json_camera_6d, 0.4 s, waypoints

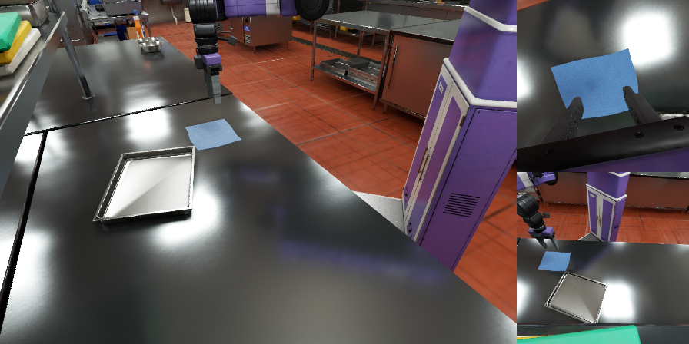R -149 -252 988, 4 82 57, 40 51 -76, 64. Camera 1083, -4 -82 -57
{"arm": {"position": [-0.149, -0.252, 0.988], "rotation": [0.914, -0.261, 0.310, 0.403, 0.509, -0.761], "gripper": 0.064}}

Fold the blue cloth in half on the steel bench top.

{"arm": {"position": [-0.162, -0.228, 1.020], "rotation": [0.907, -0.265, 0.326, 0.419, 0.509, -0.752], "gripper": 0.064}}
